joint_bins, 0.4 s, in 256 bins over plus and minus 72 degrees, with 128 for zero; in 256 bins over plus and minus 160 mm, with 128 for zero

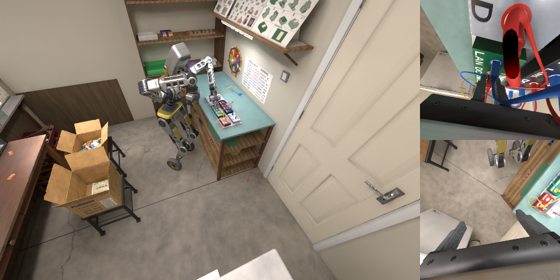R joints -16 135 38 99 -45 96 -147, 370 -283 1192, 0 0 -100, 0 100 0, 110. L joints -58 105 21 132 39 -17 39, 375 213 865, 48 -49 -73, 71 70 0, 17. Torso joints 395. Base. Camera 834 -1120 1882, -25 63 -73, 92 39 2

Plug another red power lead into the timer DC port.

128 128 128 128 128 128 128 255 128 128 128 128 128 128 128 0 128 128 128 128
